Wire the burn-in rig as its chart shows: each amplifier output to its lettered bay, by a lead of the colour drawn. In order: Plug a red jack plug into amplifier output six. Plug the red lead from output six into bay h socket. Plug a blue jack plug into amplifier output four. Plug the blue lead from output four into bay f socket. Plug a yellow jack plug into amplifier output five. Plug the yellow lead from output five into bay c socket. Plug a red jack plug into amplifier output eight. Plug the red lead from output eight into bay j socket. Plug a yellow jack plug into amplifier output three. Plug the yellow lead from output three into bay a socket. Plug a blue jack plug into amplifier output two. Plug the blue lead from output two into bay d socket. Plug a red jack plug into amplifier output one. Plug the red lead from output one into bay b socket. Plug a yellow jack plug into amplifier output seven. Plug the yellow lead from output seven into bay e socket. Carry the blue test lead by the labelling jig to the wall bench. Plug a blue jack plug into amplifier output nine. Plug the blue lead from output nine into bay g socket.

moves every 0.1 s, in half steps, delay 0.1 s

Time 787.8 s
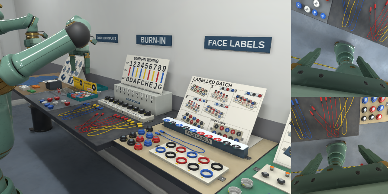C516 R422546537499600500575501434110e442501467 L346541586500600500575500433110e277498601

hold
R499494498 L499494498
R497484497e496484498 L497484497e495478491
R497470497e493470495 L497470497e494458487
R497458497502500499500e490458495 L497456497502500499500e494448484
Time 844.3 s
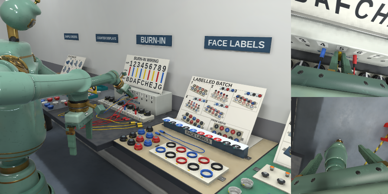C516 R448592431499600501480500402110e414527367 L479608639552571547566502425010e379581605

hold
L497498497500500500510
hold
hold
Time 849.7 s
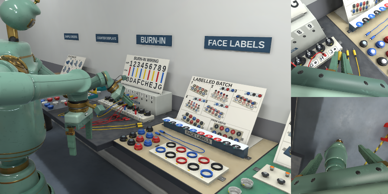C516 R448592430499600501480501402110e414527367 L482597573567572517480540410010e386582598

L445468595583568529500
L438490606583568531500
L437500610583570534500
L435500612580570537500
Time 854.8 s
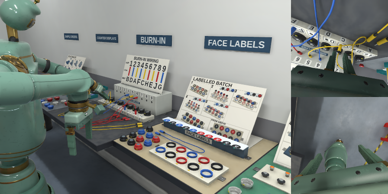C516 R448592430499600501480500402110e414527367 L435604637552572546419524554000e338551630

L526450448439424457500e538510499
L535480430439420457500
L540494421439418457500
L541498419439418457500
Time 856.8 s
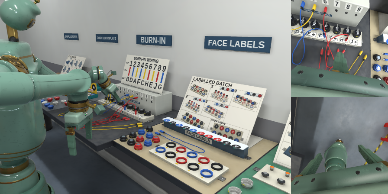C516 R448592430499600501480501402110e414527367 L466602583548578539562501422000e383583599

L528584523516502481500e475504514
L519588516511502488500e479512503
L507580505e485514497
L500550500
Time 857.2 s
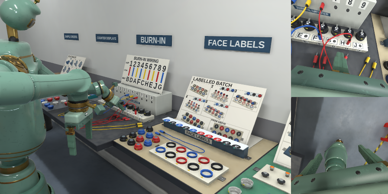C516 R448592430499600501480500402110e414527367 L470618586555571545562502422000e379585600

L497522500499500498516
L497508500
hold
hold
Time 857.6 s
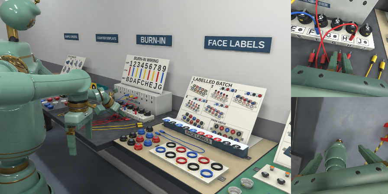C516 R448592430499600501480500402110e414527367 L470623586555570545562501422016e378586600

hold
hold
L500498500500502500500
L500500500
L498506501
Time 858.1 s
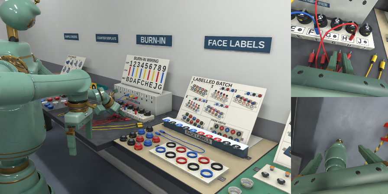C516 R448592430499600501480500402110e414527367 L470623586556570544561501421016e378586600

L498512501
L500514500
L500514500
L500510500
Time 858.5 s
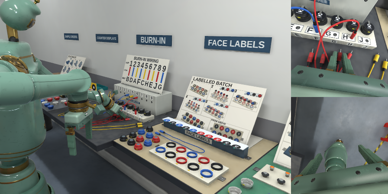C516 R448592430499600501480500402110e414527367 L470626587555570544561501421016e378586600

L499508498
hold
L500502500500500500484
L500502500
hold
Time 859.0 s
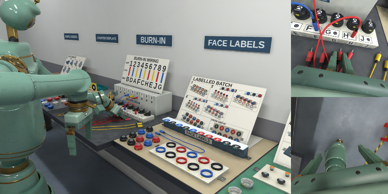C516 R448592430499600501480501402110e414527367 L470627586556570544561501421016e378587599

hold
hold
hold
L498500501
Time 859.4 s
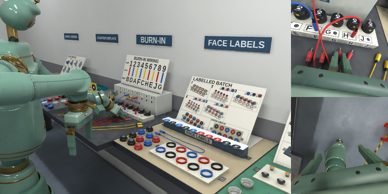C516 R448592430499600501480501402110e414527367 L470627586556570544561501421010e378587599

L498482501
L498458501
L500426500e511484509
L501402502e519478510
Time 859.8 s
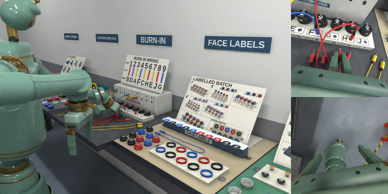C516 R448592430499600501480500402110e414527367 L470615586556570544561501421010e378585601

L513394509500496500500e530474504
L530400522500494500500e541470499
L555430542501494502500e548462498
L578460559502494499500e551456495
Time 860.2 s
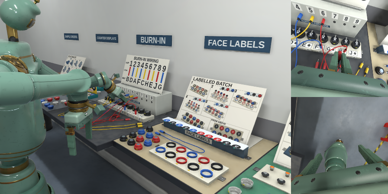C516 R448592430499600501480500402110e414527367 L477599592554571546564502423010e387578601

L586482566502496499500e547454493
L583498563502498499500e545458490
L562518547
L539538530
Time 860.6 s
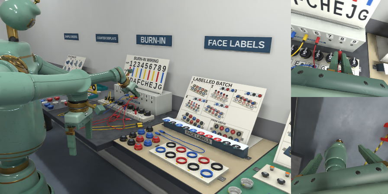C516 R448592430499600501480500402110e414527367 L494599605552571548566503425010e397570599

L523548517
L512546511
L505530506
L503512503499500498500
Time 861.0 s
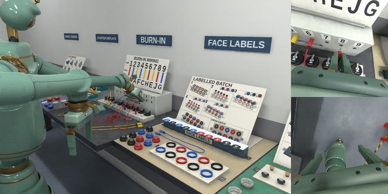C516 R448592430499600501480500402110e414527367 L498607608553570548566502425010e398571596

hold
hold
hold
L505500506
L512500511
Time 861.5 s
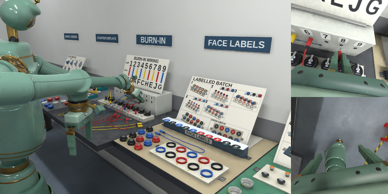C516 R448592430499600501480500402110e414527367 L498608608553570548566501425010e398570596

L516498513
L519498516
L521498519
L523498520
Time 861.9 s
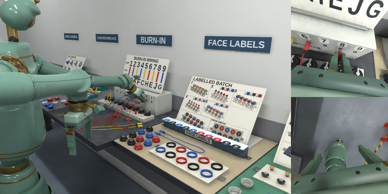C516 R448592430499600501480501402110e414527367 L501608611552571548566502425010e401568594

L520498517
L515498514
hold
hold
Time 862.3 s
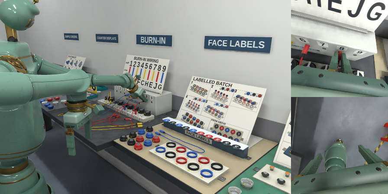C516 R448592430499600501480501402110e414527367 L502608612551572547566502425010e403567593

L505500506
L499498498
L497498497
hold
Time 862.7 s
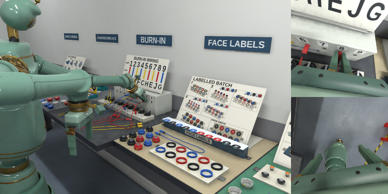C516 R449592431499600501480500402110e414527367 L502608612553570548566502425010e401568594

hold
hold
L499498498500500500510
hold
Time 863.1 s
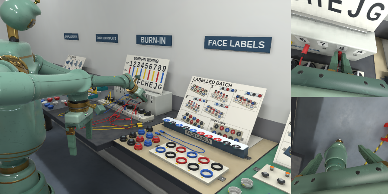C516 R448592431499600501480500402110e414527367 L502608612553570548566502425021e401568594

hold
hold
L496498498
L488484489500502500500
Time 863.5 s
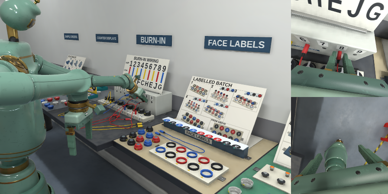C516 R448592430499600501480500402110e414527367 L502608611553570548566502425020e401568594

L477468480498504501500e484498522
L468460472498510504500
L463458466497516508479
L456472459495524512500
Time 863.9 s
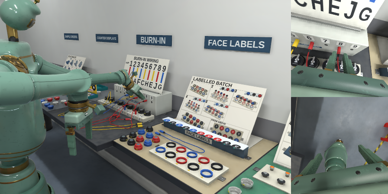C516 R448592430499600501480501402110e414527367 L494599604554573541558502419000e396569600

L448486449495532512500
L431494435495534512500
L415498423495534512500e451512535
L412500420494532511500e452508533
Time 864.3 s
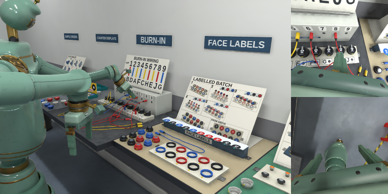C516 R448592430499600501480501402110e414527367 L479598589556579524536503407000e387571607

L417502426495530510500
L440502446495522507500
L464502468497512505500
L484500485
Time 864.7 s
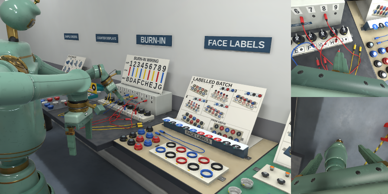C516 R448592430499600501480501402110e414527367 L467598579556582514522502403000e380573611

hold
hold
hold
L511512504500506494520
L522528507501512489500
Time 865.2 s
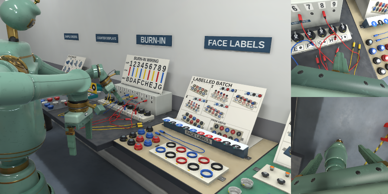C516 R448592430499600501480501402110e414527367 L468599579557581513521502402000e379573611

L532552512503518482500
L537568513503522476500
L526576509501518480500
L511570504502510487500
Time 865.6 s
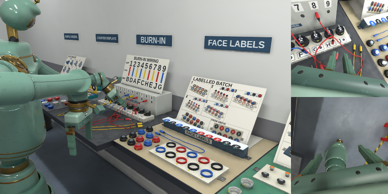C516 R448592431499600501480500402110e414527367 L475611581567574507508501400020e373579610

L503548500
L500526500
L500512500
hold
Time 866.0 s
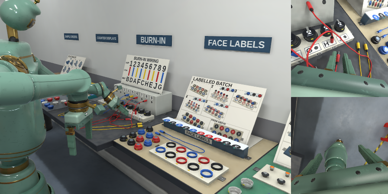C516 R448592430499600501480501402110e414527367 L476620582570571505506502400020e371582608

hold
hold
L497514500
L498530501
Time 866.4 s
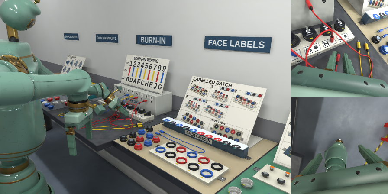C516 R448592430499600501480500402110e414527367 L476623582570571505506502400020e371583608

L500530500
L500524500
L499518498
L499510498500500500480
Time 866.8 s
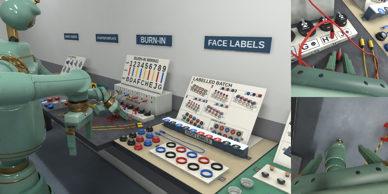C516 R448592430499600501480500402110e414527367 L476627581570571505506502400020e371585606

L498504501
hold
hold
L500500503
L500484503500500500500
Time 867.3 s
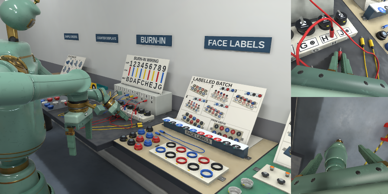C516 R448592430499600501480501402110e414527367 L476628581571571505505501400011e370585606

L498460501500502500500e506480516
L500426500506506500500
L500400500515512503500
L501390502535526507500
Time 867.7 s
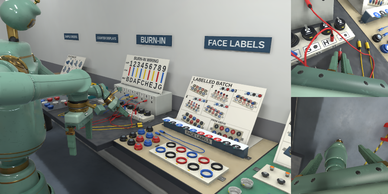C516 R448592431499600501480500402110e414527367 L476616582570571505502505400010e373579611

L506392500556540510500
L514414498571554515500
L526440496581562520500
L534466497586566523500
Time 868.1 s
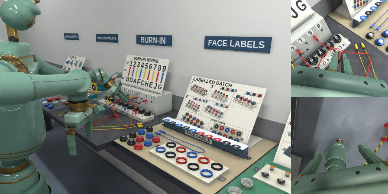C516 R448592430499600501480500402110e414527367 L478596582567573514468546417010e384566613

L539488496586568526500
L539498493583568531500
L537498494581566533500
L537496494580566537500
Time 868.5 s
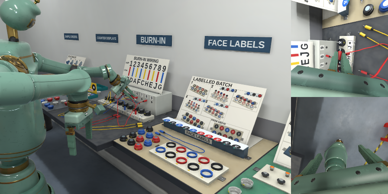C516 R448592430499600501480500402110e414527367 L487593581561574529427566486010e397557607

L537498494577566540500
L533504495574566542500
L526516496568562542500
L514540498554548535500e525490468
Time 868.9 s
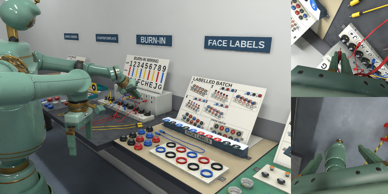C516 R448592430499600501480500402110e414527367 L495595580555572543424521562010e406550598

L506564500538534525500
L500578500520520514500
L499580498
L499558498500502500500
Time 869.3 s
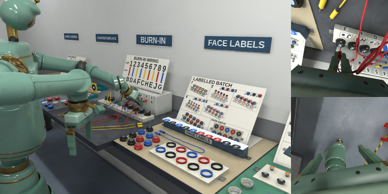C516 R448592430499600501480500402110e414527367 L496610580553570548434498575010e409555592

L497532500500500500500
L496514498
hold
hold
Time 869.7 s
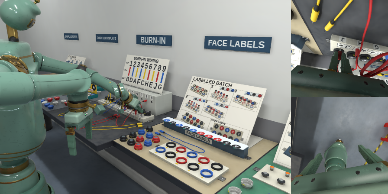C516 R448592430499600501480500402110e414527367 L496615580553570548434498576010e408557591

hold
hold
hold
hold
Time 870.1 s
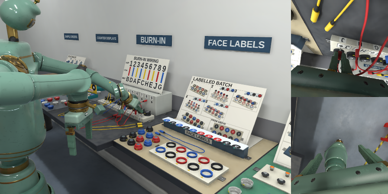C516 R448592430499600501480500402110e414527367 L496615580553570548434498575010e408557591

hold
hold
L500502500
L501508502
L500512500
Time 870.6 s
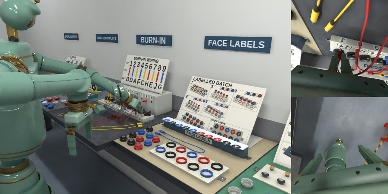C516 R448592430499600501480500402110e414527367 L496616580553570548434498575010e408558591

L497512500
L497512500
L499512498
L499510498
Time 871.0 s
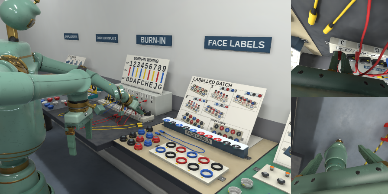C516 R448592430499600501480500402110e414527367 L496618580553570548434498575010e408559590

hold
hold
hold
L499510498
L499520498
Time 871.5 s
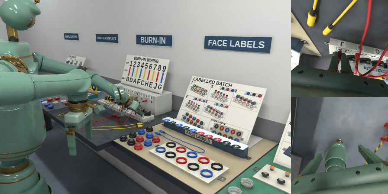C516 R448592430499600501480500402110e414527367 L496619580553570548434498575010e408559590

L499526498
L499532498
L499524498
hold
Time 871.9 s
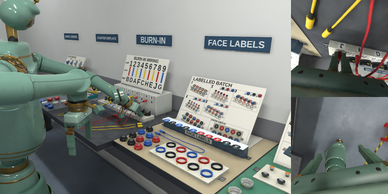C516 R448592430499600501480501402110e414527367 L496620580554568549434498575010e408560589

L499524498495500504500
hold
L499522498
L499510498
L499498498
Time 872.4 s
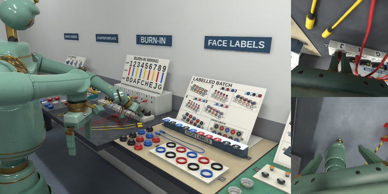C516 R448592430499600501480500402110e414527367 L496620580554569548434499575010e408560589

L499496498
hold
hold
hold
